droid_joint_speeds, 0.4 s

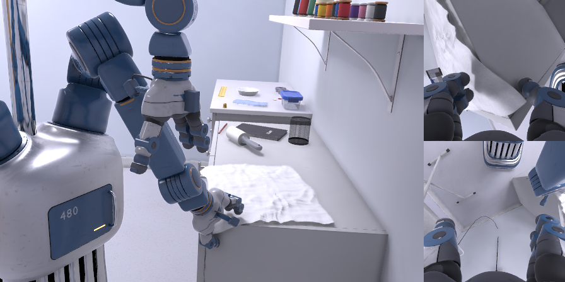R joints -16 32 1 92 -22 63 -61, 490 -80 1120, 0 0 -100, 0 100 0, 115, tips 0 -72 116, 15 70 117, -15 70 117. L joints -46 84 -44 106 -31 30 141, 432 205 848, 7 72 -70, -7 -69 -72, 70, tips 0 47 116, 15 -45 117, -15 -45 117. Torso joints 247. Camera 891 -589 1336, -51 81 -29, 84 55 5

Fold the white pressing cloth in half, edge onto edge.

[0.00, 0.00, 0.00, 0.00, 0.00, 0.00, 0.00, 0.00, 0.000, 0.000, 0.000, 0.000, 0.000, 0.000, 0.000, 0.000, 0.000, -0.03, 0.00, 0.00, 0.00, 0.01, 0.02, 0.01, 0.49, 0.000, -0.011, -0.001, 0.000, 0.012, 0.000, 0.000, 0.010, 0.000, 0.000]
